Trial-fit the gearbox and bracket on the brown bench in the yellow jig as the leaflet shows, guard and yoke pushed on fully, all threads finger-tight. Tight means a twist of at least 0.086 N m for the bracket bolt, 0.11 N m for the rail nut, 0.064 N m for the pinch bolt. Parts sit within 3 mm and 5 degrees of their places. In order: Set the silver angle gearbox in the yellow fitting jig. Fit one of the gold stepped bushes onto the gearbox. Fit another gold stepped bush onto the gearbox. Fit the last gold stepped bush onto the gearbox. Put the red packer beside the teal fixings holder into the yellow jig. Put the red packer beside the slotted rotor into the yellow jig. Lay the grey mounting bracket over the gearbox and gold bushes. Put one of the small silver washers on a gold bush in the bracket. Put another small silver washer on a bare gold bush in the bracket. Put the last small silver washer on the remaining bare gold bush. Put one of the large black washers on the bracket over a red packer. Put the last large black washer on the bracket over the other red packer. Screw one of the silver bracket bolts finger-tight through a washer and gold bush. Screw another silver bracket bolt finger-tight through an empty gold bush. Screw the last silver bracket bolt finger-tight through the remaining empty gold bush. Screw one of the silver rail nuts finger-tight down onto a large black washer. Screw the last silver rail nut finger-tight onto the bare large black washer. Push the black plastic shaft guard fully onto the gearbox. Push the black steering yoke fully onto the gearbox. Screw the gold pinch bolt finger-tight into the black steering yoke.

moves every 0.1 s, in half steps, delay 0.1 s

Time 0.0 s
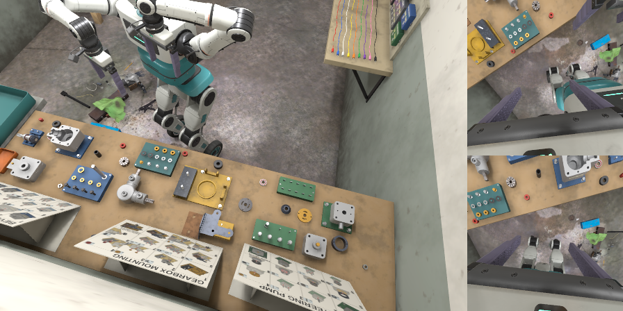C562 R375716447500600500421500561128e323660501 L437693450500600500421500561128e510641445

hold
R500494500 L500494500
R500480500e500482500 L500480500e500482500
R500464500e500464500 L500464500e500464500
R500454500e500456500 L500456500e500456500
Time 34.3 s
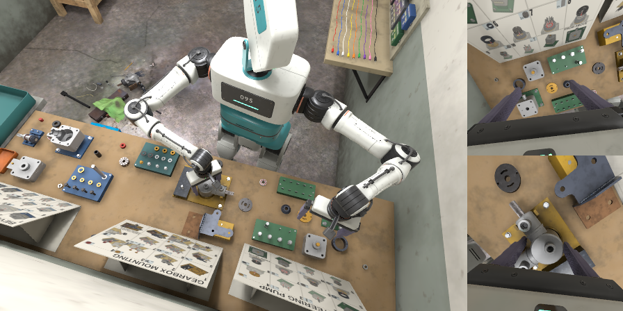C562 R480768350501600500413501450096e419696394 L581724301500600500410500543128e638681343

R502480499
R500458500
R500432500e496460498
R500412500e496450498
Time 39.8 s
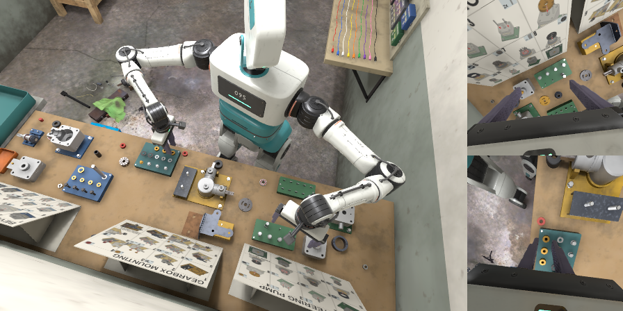C562 R437759392500600500474500404034e399690457 L558724295500600500418500558128e621680327

R500502500500498500500
hold
hold
hold
R500508500
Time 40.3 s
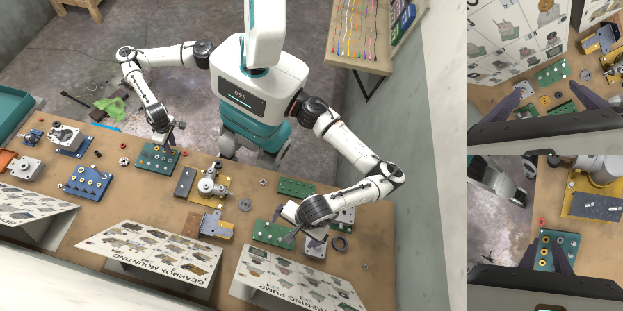C562 R437760392500600500474500403034e399691457 L558724295500600500418500558128e622680327

R499520498
R500528496501498502500
R500530496
R499526498
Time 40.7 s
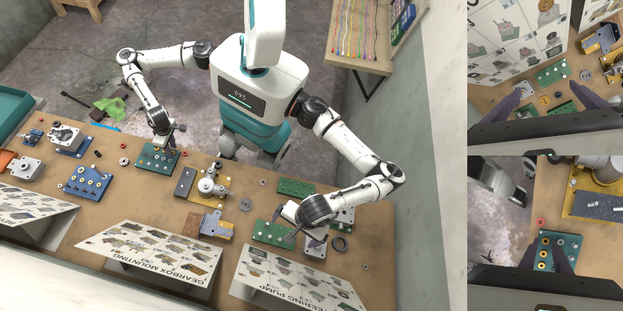C562 R437764391500600501475500403034e400692456 L558724295500600500418500558128e621680327

R500520500
R500510500
hold
R500500500
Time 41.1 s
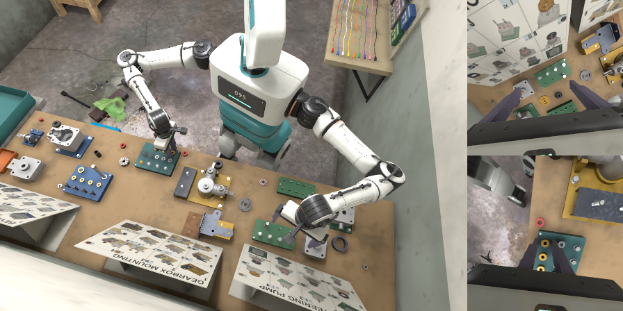C562 R437768391499600501475500403034e400694456 L558724295500600500418500558128e621680327

R500500500500500500466
hold
hold
hold
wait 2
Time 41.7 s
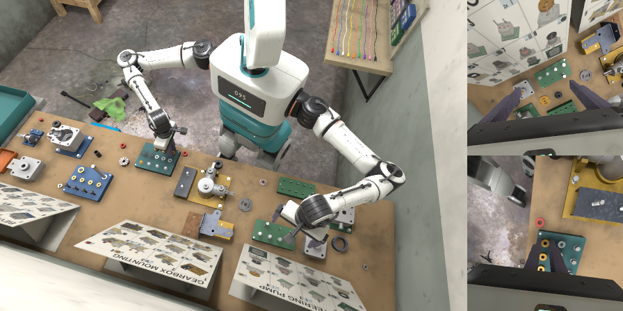C562 R437768391499600501475500403020e400694456 L558724295500600500418500558128e621680327

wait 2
R500488500
R500470500
R500442500
R503420498
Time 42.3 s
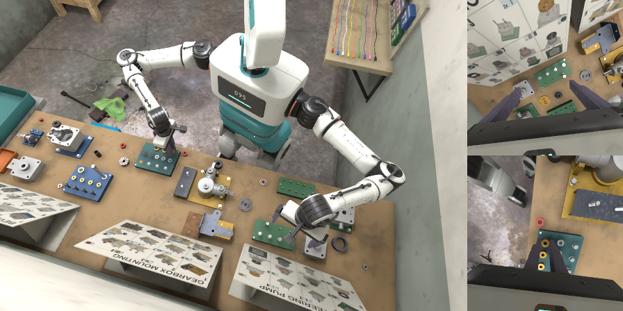C562 R437763391500600500475500403020e400693456 L558724295500600500418500558128e621680327

R513418487500500500500
R527430471e500470455
R546456450e507480422
R563478432e518488397
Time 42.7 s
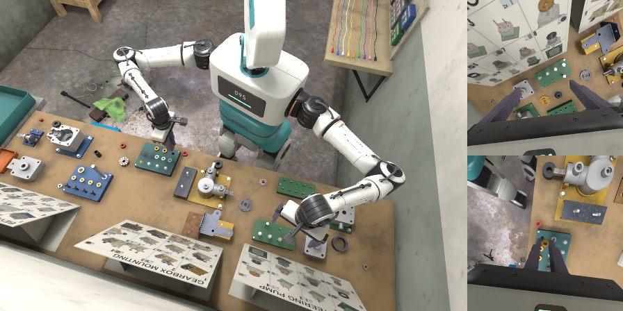C562 R441747387499600500475500403020e399687451 L558724295500600500418500558128e621680327

R574492422
R575496420
R576496421
R576498421
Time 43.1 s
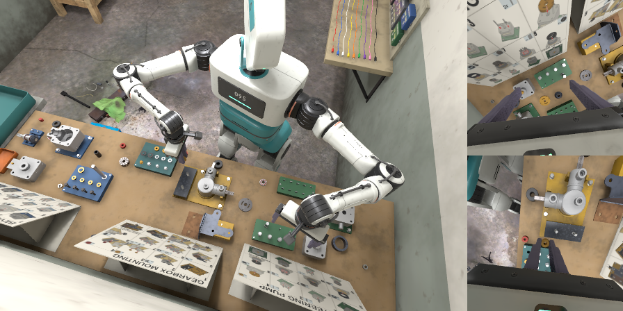C562 R457745370499600501475501403020e405685427 L558724295500600500418500558128e621681326

R575498420
R573498421
R563498432
R552498444e551490449
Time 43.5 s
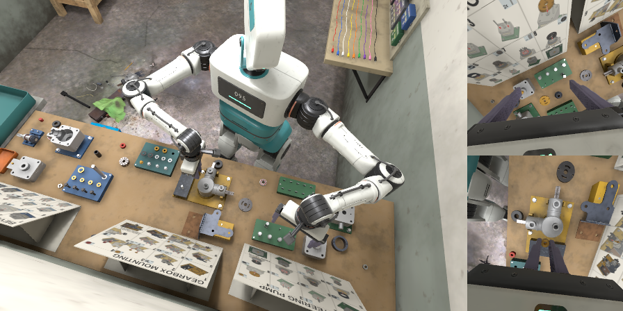C562 R473744353499600501475501403020e419685407 L558724295500600500418500558128e621681326

R531496464
R515496483
R506500494
R501502497
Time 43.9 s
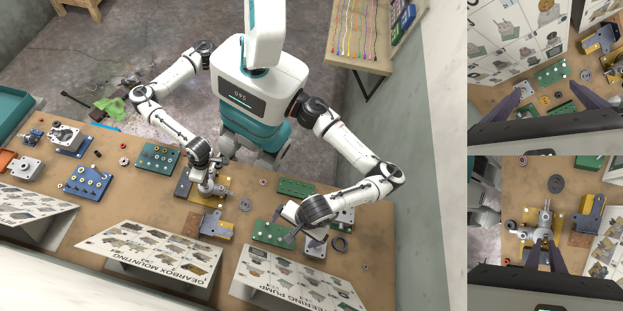C562 R479744347499600500475500403020e426683399 L558724295500600500418500558128e621681326

hold
R498502501
hold
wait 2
R499512498
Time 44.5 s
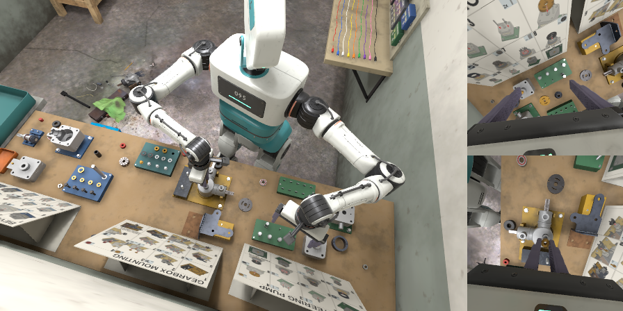C562 R479744347499600500475500403020e426684399 L558724295500600500418500558128e621681326

R499526498
R499534498
R500534500
R500526500
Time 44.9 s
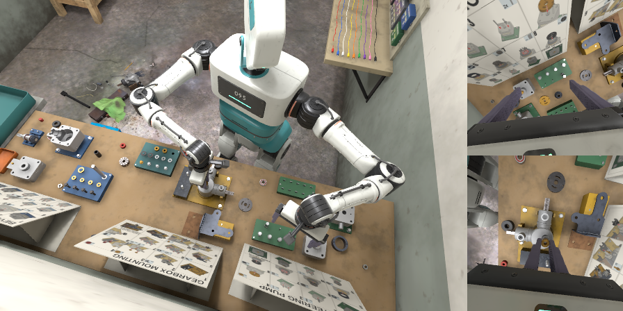C562 R479749346499600500475500403020e426686399 L558724295500600500418500558128e621681326

R500518500
hold
R498502501
hold
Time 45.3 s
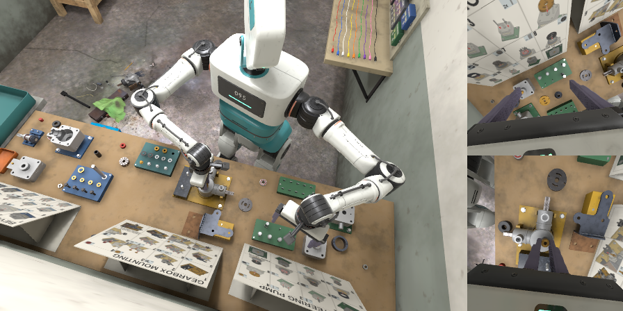C562 R479753346500600500475500403020e426688399 L558724295500600500418500558128e621681326

hold
R500502500500500500511
hold
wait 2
R500500500
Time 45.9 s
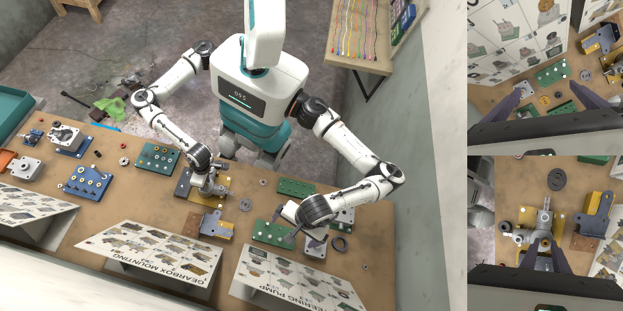C562 R479753346500600500475500403031e426688399 L558724295500600500418500558128e621681326

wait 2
R500488500
R497478502
R488474510
R474478523500500500503
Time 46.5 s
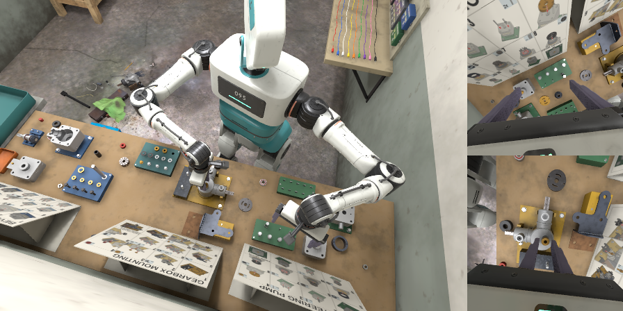C562 R479750347499600500475500403031e426687399 L558724295500600500418500558128e621681326

R456486539
R440496555
R428500567e438498575
R425502569e441498582
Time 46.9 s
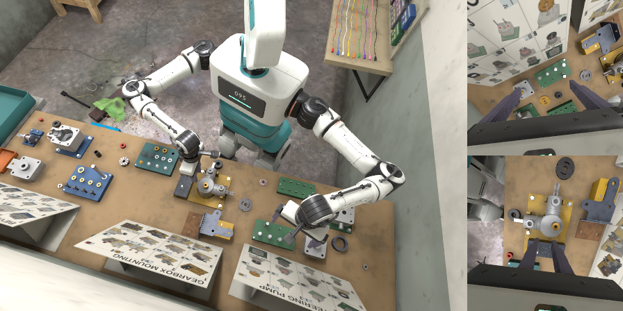C562 R468748356500600499475499403034e418686408 L558724295500600500418500558128e621681326

R423500570e445496589
R423500570
R423500570
R425500569
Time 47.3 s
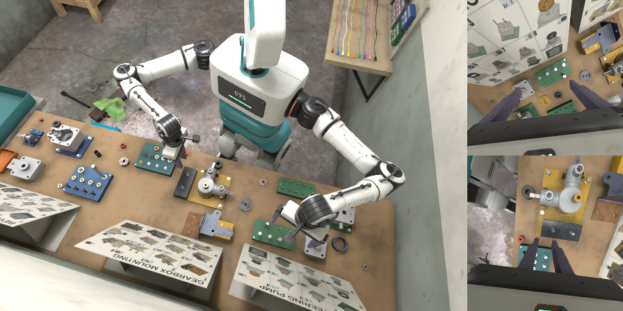C562 R451748372500600499475499403034e405686428 L558724295500600500418500558128e622680327

R425502569
R425502569
R431508563502500499500
R442518554
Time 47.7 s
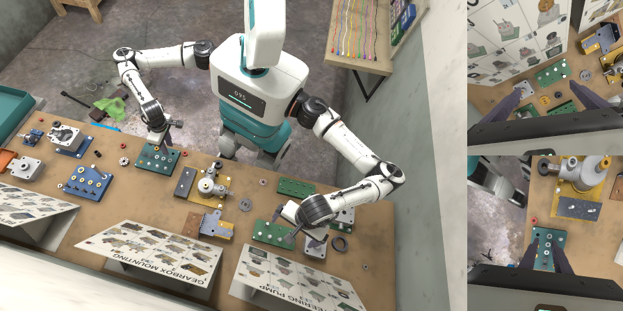C562 R435748387500600499475499403034e399686450 L558724295500600500418500558128e621680327

R460536537
R477548519
R493544507
R498530501
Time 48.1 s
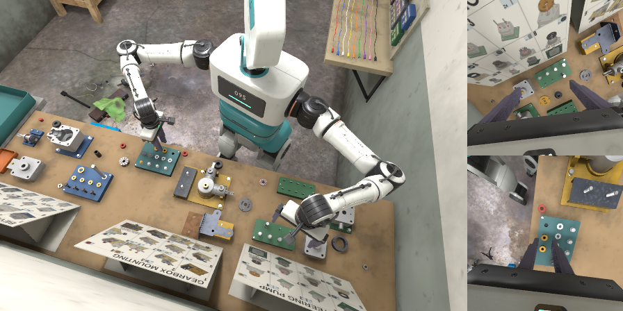C562 R427756394501600500475500403034e399688463 L558724295500600500418500558128e621680327

R500518500
R500510500
R500504500
hold
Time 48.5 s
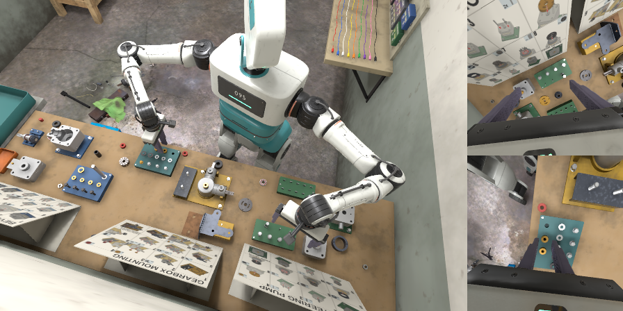C562 R427760394500600500475500403034e400690464 L558724295500600500418500558128e621680327

hold
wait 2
R500510500
R501520502e500500500
R503526501
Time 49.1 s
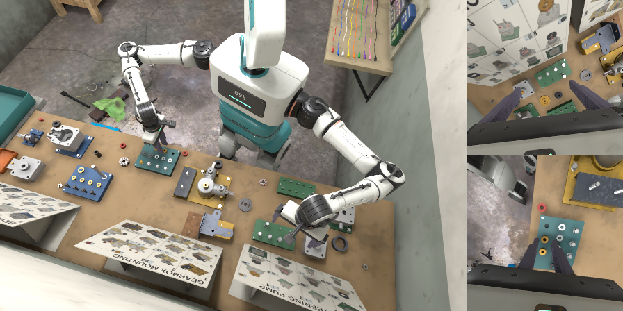C562 R427761394500600500475500403034e400690464 L558724295500600500418500558128e621680327

R502528499
R500526500
R500520500
R500512500
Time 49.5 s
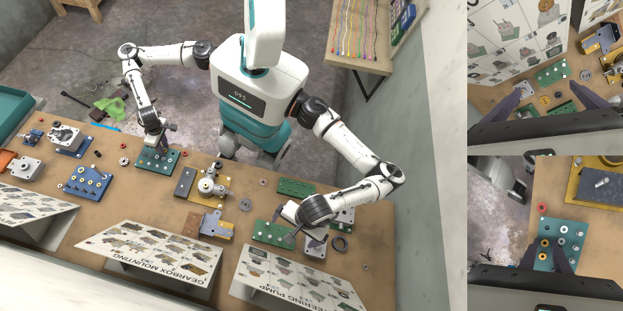C562 R427767394500600500475500403034e400692463 L558724295500600500418500558128e621681326

hold
hold
R500500500498500501466
hold
hold
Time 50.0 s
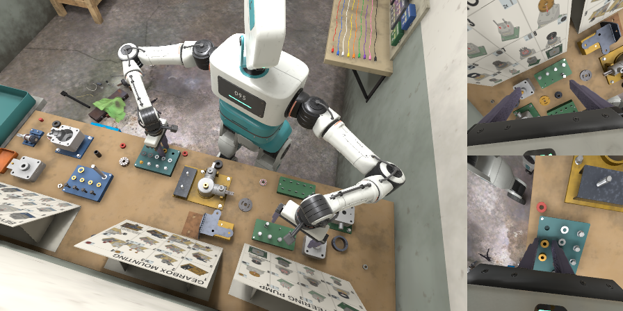C562 R428768394500600500475500403034e400692463 L558724295500600500418500558128e621681326

hold
hold
hold
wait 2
R500486500
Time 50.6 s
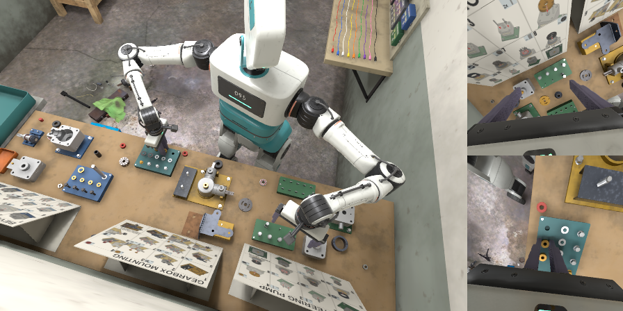C562 R428768394500600499475499403020e400692463 L558724295500600500418500558128e621681326

R500470500
R500444500
R502424499
R512420490
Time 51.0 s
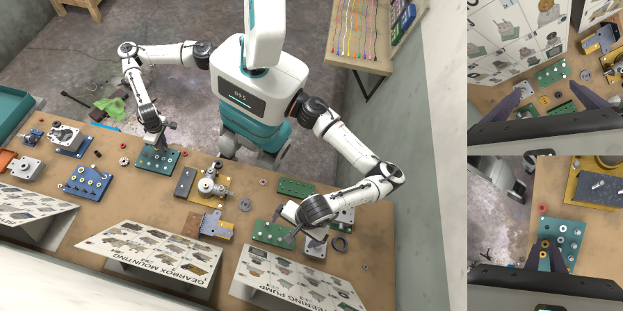C562 R428761394500600499475499403020e400690464 L558724295500600500418500558128e621681326

R529428479
R554452461e501480426
R573478447e505490407
R585492439e514496392
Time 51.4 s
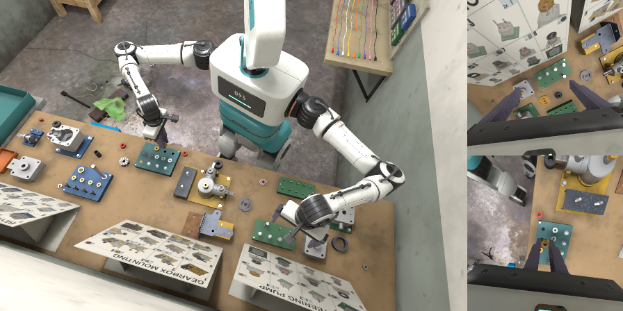C562 R434746389500600499475499403020e399685455 L558724295500600500418500558128e621681326

R588498437e523500391
R588498437e529500396
R588498437499500498500e539498397
R588500437e545500403
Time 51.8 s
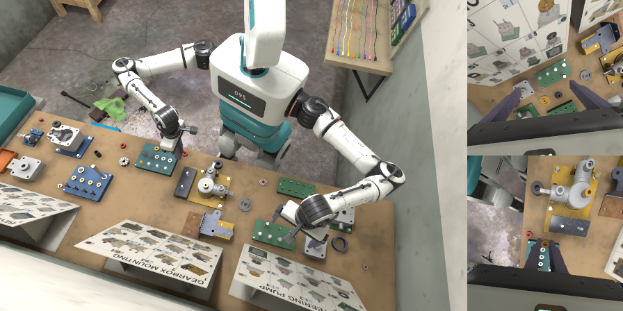C562 R453745376499600500475500403020e404685432 L558724295500600500418500558128e621680327

R588498437e555498404
R588496437e559496413
R588496437e565498419
R587496436e569496426
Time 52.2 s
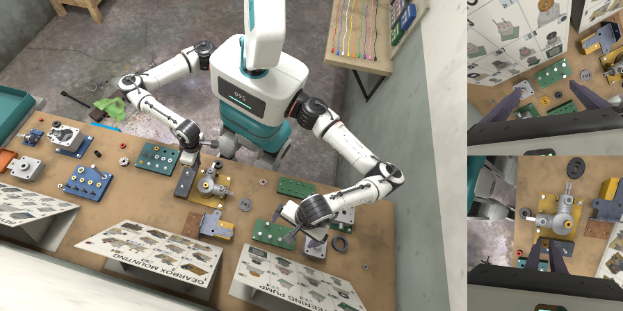C562 R472745362500600501475500403020e416684410 L558724295500600500418500558128e621681326

R585500439e574494430
R575500446
R560498457
R537496472
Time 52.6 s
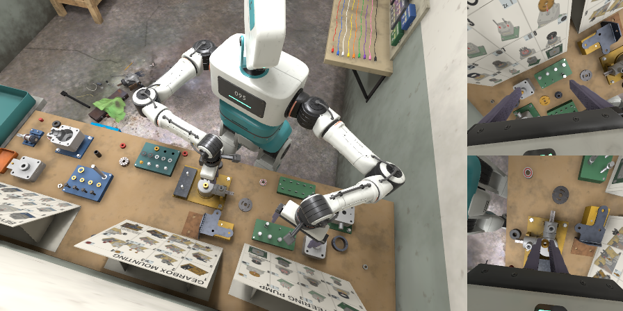C562 R490744349500600501475500403020e432683395 L558724295500600500418500558128e621681326

R518494487
R504498495
R500504500
hold
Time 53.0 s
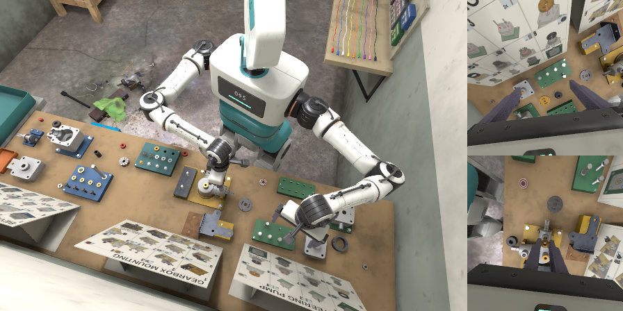C562 R496744345500600500475500403020e437683391 L558724295500600500418500558128e621681326

hold
hold
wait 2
R500514500
R499528498
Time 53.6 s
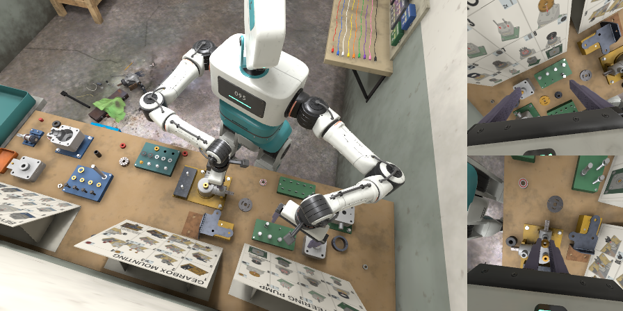C562 R496744345500600500475500403020e437683392 L558724295500600500418500558128e621681326

R501534497
R502532499
R500526500
R500518500
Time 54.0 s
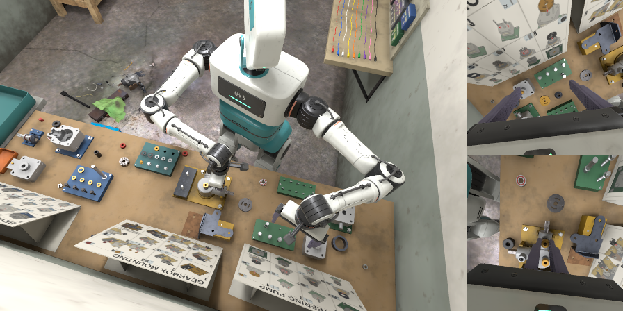C562 R496751345500600500475500403020e437687392 L558724295500600500418500558128e621681326

R500510500
hold
hold
R500502500500500500511
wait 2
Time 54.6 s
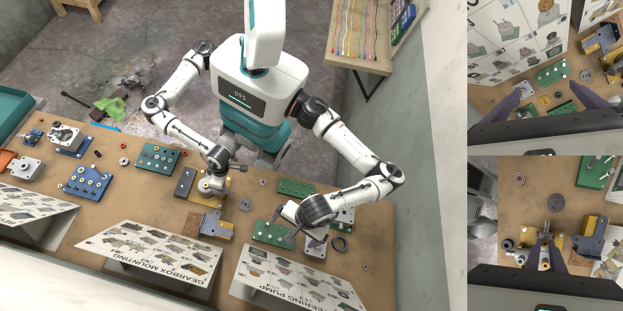C562 R496753345500600500475500403020e437688392 L558724295500600500418500558128e621681326

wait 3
R500500500
hold
hold
R500488500
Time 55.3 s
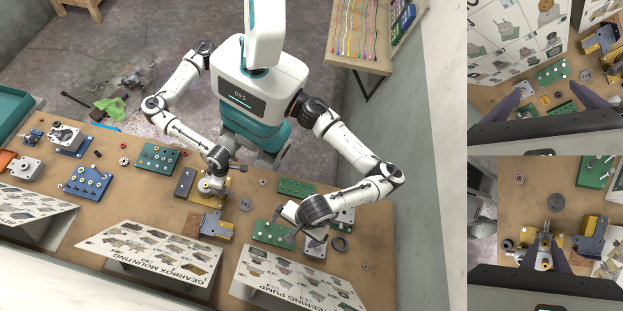C562 R496753345500600500475500403031e437688392 L558724295500600500418500558128e621681326

R498476501
R486474509
R472478520500500500503
R450486534
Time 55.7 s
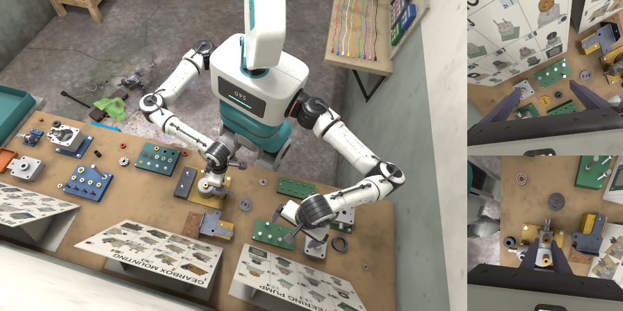C562 R494749346500600499475499403031e436686392 L558724295500600500418500558128e621681326

R432494545
R420500553e428498562
R415500556e431492567
R413500557 Le500500500
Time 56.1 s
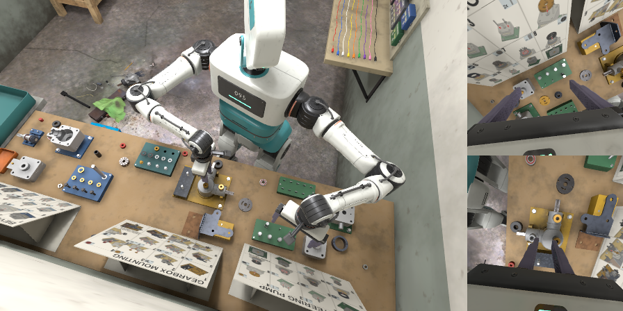C562 R478748356500600499475499403034e423686403 L558724295500600500418500558128e621680327

R413500557
R413500557
R414502559
R413500557
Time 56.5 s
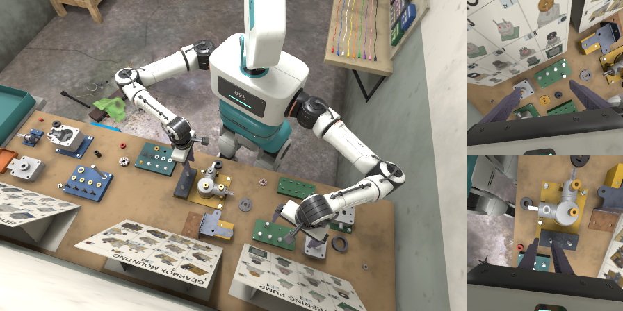C562 R459748369500600499475499403034e409685421 L558724295500600500418500558128e621680327

R413500557
R413500557503502501500
R413500557
R415500556
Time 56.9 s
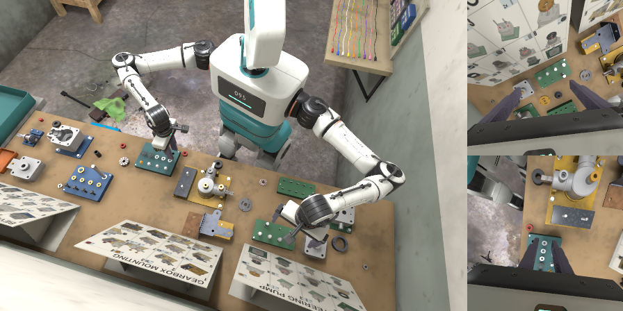C562 R440748381500600499475500403034e401686442 L558724295500600500418500558128e621680327

R415502556
R422508552
R433516544
R455534531
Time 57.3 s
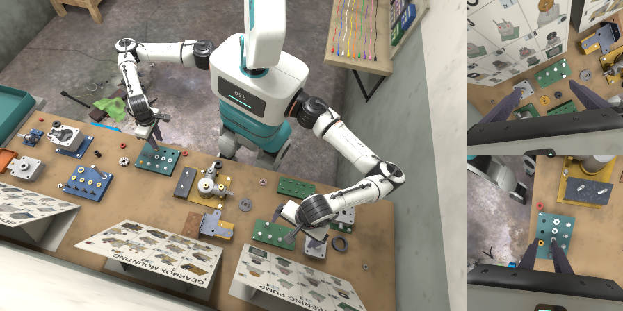C562 R423749393501600500475500403034e399686463 L558724295500600500418500558128e621680327

R473548517
R488544507e502502506
R498532501e501502497
R502518499
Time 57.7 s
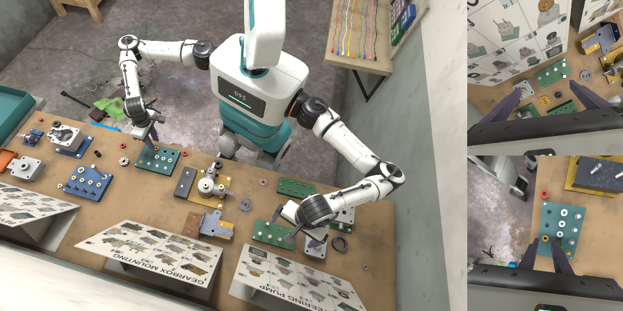C562 R418758397500600500475500403034e400687469 L558724295500600500418500558128e621681327

R500510500
hold
hold
R502500499
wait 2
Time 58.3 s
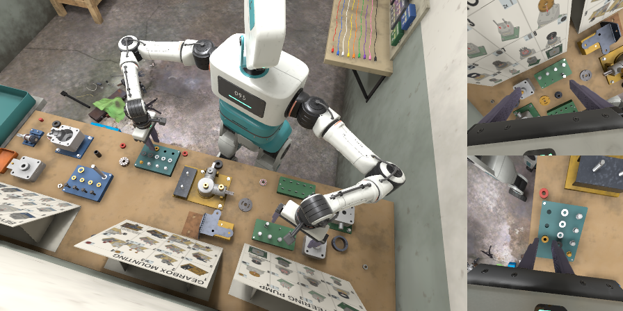C562 R418759396500600500474500403034e400688469 L558724295500600500418500558128e621680327

hold
R500510500
R500520500
R500528500
R499530498
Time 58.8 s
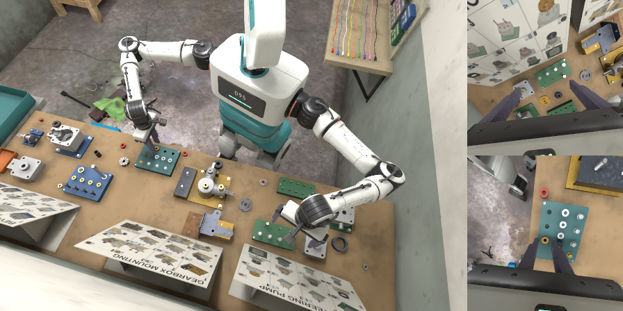C562 R418762396500600500474500403034e400689469 L558724295500600500418500558128e621680327

R500528500
R500520500
R500510500
R500504500
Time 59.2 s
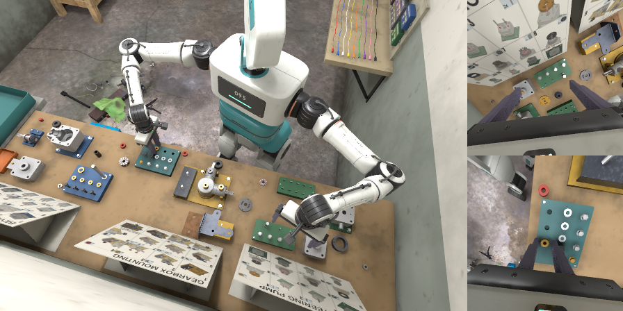C562 R418767396500600500475500403034e400691469 L558724295500600500418500558128e621680327

hold
R500500500500498500466
hold
hold
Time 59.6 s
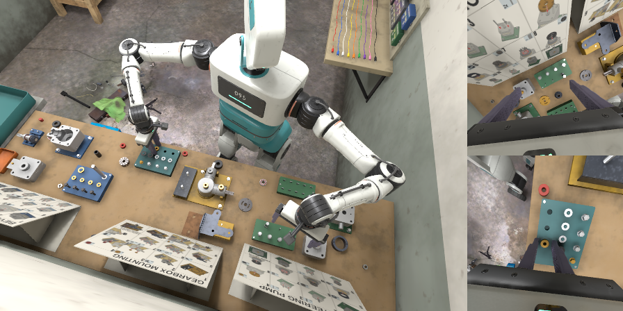C562 R418768396500600500475500403034e400691469 L558724295500600500418500558128e621680327

hold
hold
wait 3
R500486500
R500470500
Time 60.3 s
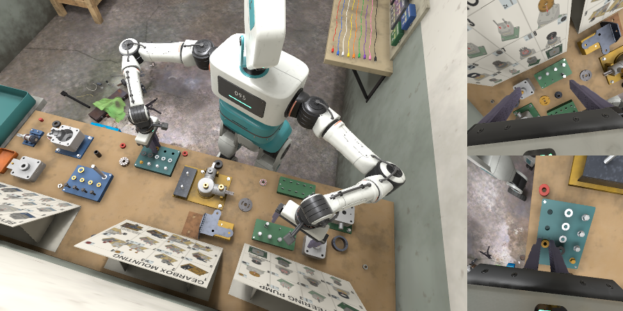C562 R418768396500600500475500403020e400691469 L558724295500600500418500558128e621680327

R500444500
R503424498
R516420492
R534428483
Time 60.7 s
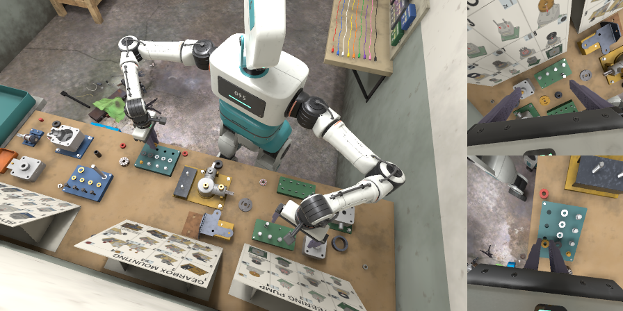C562 R418757396500600500475500403020e400688469 L558724295500600500418500558128e621680327

R559452470e493480448
R581478460
R593492453
R597496451
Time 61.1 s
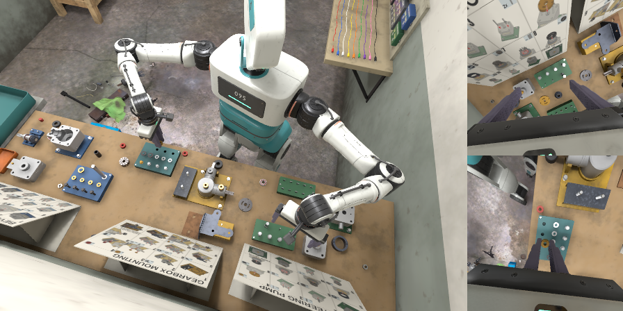C562 R430746390500600500475500403020e399684458 L558724295500600500418500558128e621681326

R598498452
R598498452
R597498451
R597498451
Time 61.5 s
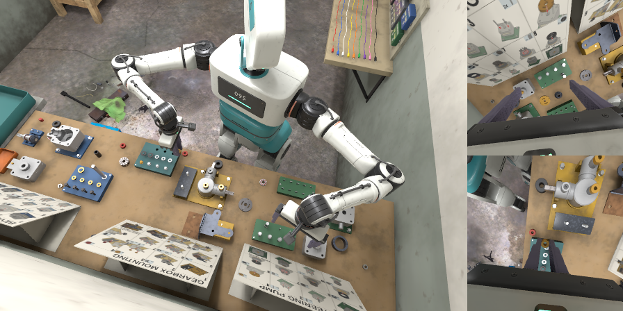C562 R451745380499600500475500403020e402684436 L558724295500600500418500558128e621681326

R598498452
R594498455e554490409
R583498459
R566498466
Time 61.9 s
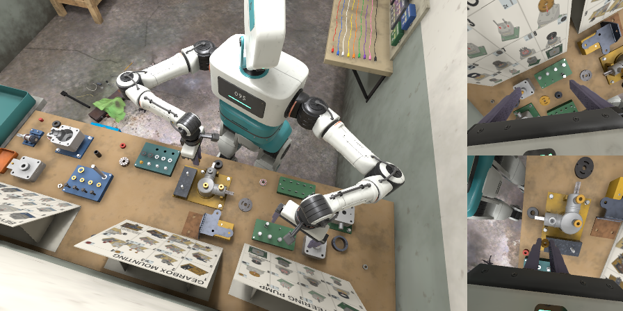C562 R472745369500600501475501403020e413684414 L558724295500600500418500558128e621681326

R541496479
R520494490
R507498496
R502504499
